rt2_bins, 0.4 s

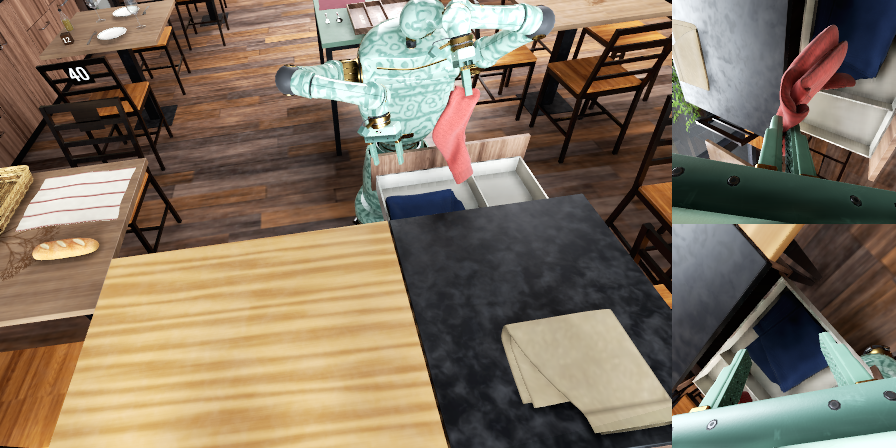R 558 -153 934, 32 14 -94, -48 -83 -29, 76. L 508 94 1117, 49 12 -86, -87 14 -47, 6. Base. Camera 1580 -350 1780, -68 0 -74, 10 99 -9

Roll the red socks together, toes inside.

0 150 164 172 122 31 223 80 128 128 128 128 128 128 245 128 128 128
